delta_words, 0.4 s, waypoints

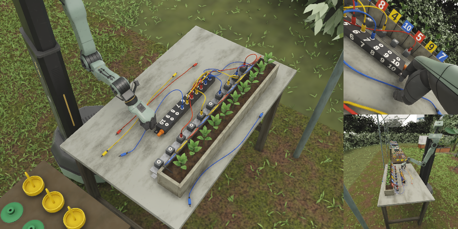R -121 1447 1116, 0 100 0, 82 0 -57, 18, tips 19 31 149, 20 82 150, 8 53 90, -13 48 80. Base. Camera 2270, 0 77 63, 100 0 0

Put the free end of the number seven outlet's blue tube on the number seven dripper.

R left 1 up 46 open 1t500500500i500500500m500500500r500500500 B500500500
